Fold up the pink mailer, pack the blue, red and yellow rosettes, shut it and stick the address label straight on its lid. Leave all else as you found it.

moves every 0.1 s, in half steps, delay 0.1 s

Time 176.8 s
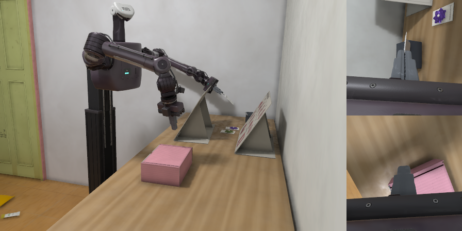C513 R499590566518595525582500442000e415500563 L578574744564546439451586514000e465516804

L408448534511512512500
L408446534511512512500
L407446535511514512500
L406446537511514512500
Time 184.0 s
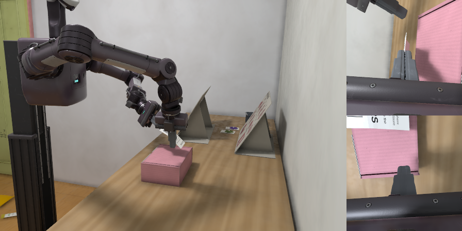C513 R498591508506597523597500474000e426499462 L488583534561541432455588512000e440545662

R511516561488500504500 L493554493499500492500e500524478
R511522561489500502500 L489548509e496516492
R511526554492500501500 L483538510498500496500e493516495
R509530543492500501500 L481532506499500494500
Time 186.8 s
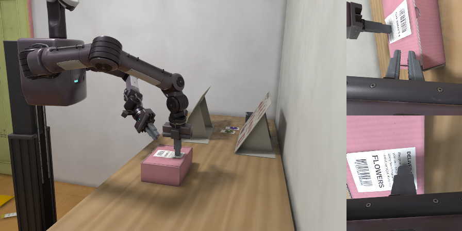C513 R502607527503599510597500475000e442506484 L480597556555556438458583537012e434539673

L519488553517496521500
R497506500 L519492535505484528500
R496498502 L517496524499478529500
R492490501 L516496519498478530500
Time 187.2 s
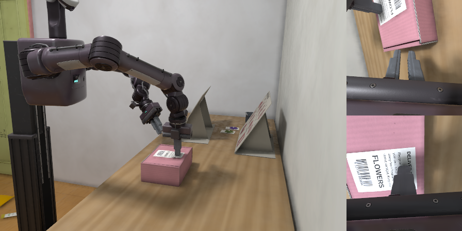C513 R502607527503599510597500475000e442506484 L485594566548570447442570542012e434531677

R481486503 L513496519498478530500
R468486507 L512494518497478529500e517480485
R464494509 L512492518497478529500e516482487
R465500508 L513494519498478530500
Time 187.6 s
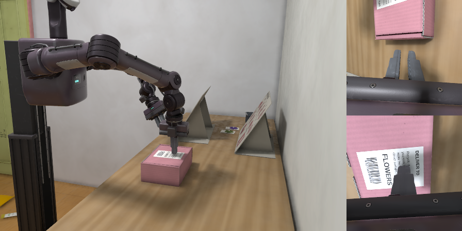C513 R498605529503599510597500475000e441505481 L488594571539579453422555529012e437528674

R475506504 L513496519498478530500
R483508503 L515494517497478529500
R491510503 L513494519497478529500
R494510501 L512494518497480529500
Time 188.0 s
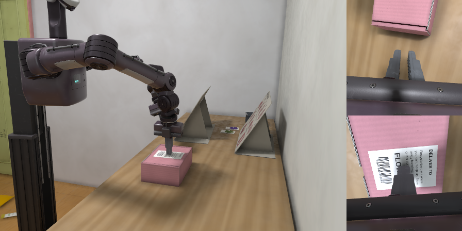C513 R493606530503599510597500474000e439505479 L492593575527586457408536513012e439526672

R496508499 L510494517499480529500
L512494518499478529500
R496508499 L513494516498478528500
R496506499 L511494515497482525500
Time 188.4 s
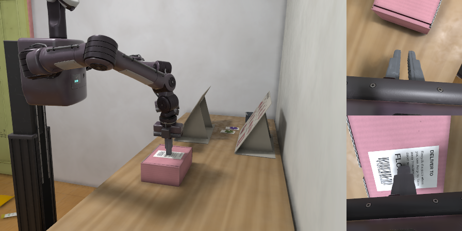C513 R493607530503599510597499474000e439506478 L495592579514590459401514497012e442525669

R496498499 L506496509499490516500
R493490500
R481486503
R469486505
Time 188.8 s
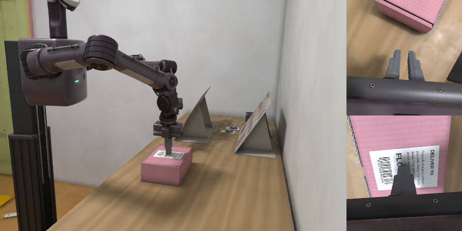C513 R493606530503599510597500475000e439505478 L496591581508591459401504490012e443525667

R465492508
R467500509e498496499
R474506506
R481508503
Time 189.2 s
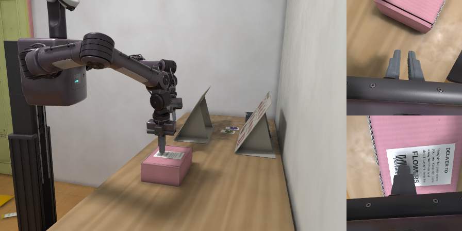C513 R486605532503599510597500475000e437504475 L496591581508591459401505490012e443525667

R489510502
R494510501
R496508499
R497506500
